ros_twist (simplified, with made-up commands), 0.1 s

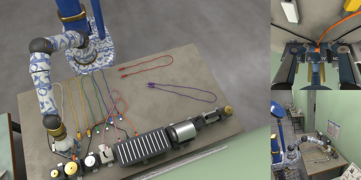R 688 -202 43, 56 1 -83, 40 87 28, 24, tips 0 -12 142, 25 15 146, 17 -10 95. Base. Camera 860 55 1086, -37 15 -92, 33 94 2

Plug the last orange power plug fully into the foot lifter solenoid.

twist: {linear: {x: -0.017, y: 0.000, z: -0.005}, angular: {x: 0.03, y: 0.02, z: 0.00}}
gripper: {position: 0.024}
thumb: {thumb_x: 0.000, thumb_y: 0.000, thumb_z: 0.000}
index: {index_x: 0.000, index_y: 0.000, index_z: 0.000}
middle: {middle_x: 0.000, middle_y: 0.000, middle_z: 0.000}
cmd_vel: {linear: {x: 0.000, y: 0.000}, angular: {z: 0.00}}
